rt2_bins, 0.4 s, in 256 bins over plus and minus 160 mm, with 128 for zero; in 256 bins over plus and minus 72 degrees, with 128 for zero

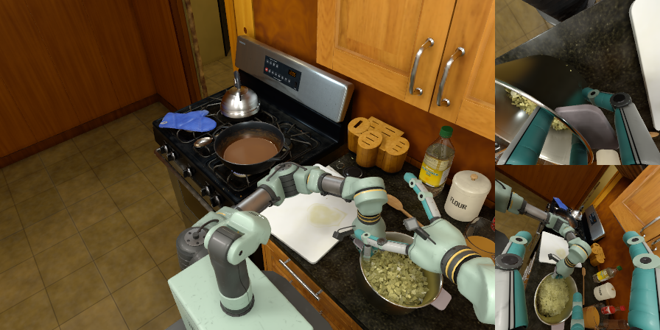R 348 -116 464, 29 91 -30, 95 -27 13, 142, tips 0 -82 147, 71 41 147, -71 41 147. L 465 8 110, 2 -11 -99, -13 99 -11, 1, tips 0 16 146, 5 2 147, -4 2 147. Camera -143 -381 1061, 40 65 -65, 80 -59 -9

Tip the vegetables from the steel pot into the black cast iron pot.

0 128 129 128 128 128 128 0 128 128 128 128 128 128 128 128 128 140 171 164 130 128 104 186 128 128 128 128 128 128 128 128 128
